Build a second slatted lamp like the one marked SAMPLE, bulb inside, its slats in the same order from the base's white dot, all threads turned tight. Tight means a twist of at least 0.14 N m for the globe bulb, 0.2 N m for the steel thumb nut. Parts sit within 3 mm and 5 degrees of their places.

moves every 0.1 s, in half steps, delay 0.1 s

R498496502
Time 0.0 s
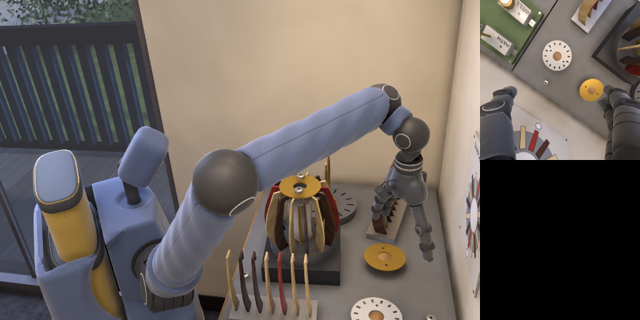C531 R577698483500600500464500593152t500408677i515590678m485590678e477618434

hold
R496490502e504496498
R496484500e504490496
R496476500e504482496
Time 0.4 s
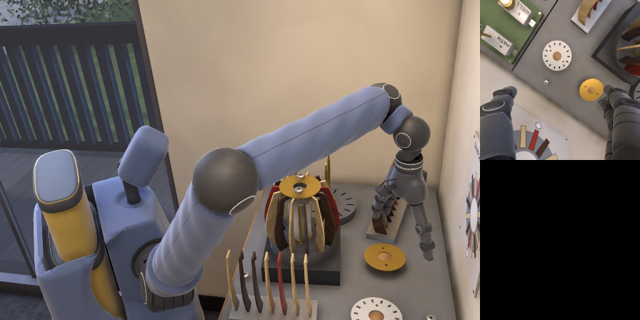C531 R577697483500600500464500593152t500408677i515590678m485590678e477617434

R496472502e506478496
R498464502e506470498
R498458502e506464498
R496452502e504460500
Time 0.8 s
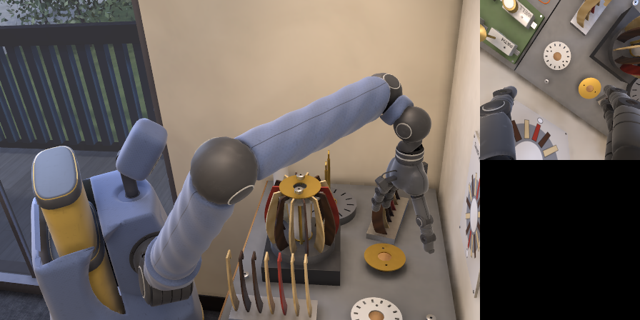C531 R577691483500600500464500593152t500408677i515590678m485590678e477612434

R496448502e502458502
R498444500e502458504
R498448500e504458504
R498456502e506462500
